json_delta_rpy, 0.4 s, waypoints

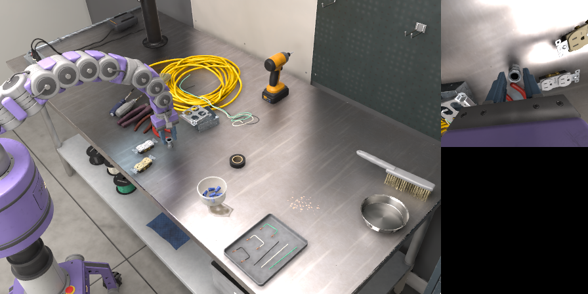R 648 162 44, 1 0 -100, -96 -28 -1, 36. Base. Camera 589 -1196 1178, 14 73 -67, 97 -25 -7

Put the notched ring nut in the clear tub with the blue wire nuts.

{"arm": {"position": {"x": -0.6, "y": -0.8, "z": -0.5}, "rotation": {"roll": 0.4, "pitch": 0.2, "yaw": -51.7}}}
